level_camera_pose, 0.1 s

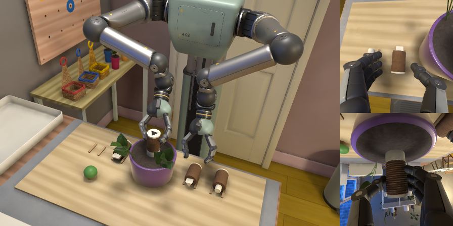R -13 719 827, -12 58 -80, 99 0 -15, 41, tips 0 -29 144, 23 25 146, 0 30 146, -23 27 146. L 153 791 817, -11 81 -58, -93 13 36, 65, tips 0 42 145, 23 -40 146, 0 -40 146, -23 -40 146. Base. Camera 901, 4 59 81, 100 -6 0
R497680457488558420599500485041t500500500i500500500m500500500r500500500 L538698454489581442407513536065t500500500i500500500m500500500r500500500 B500500500

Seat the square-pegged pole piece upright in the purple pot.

R497680457487559420599500485027t500504500i500498500m500497500r500498500 L538700454489581442407513535065i500500499m500500499r500500499
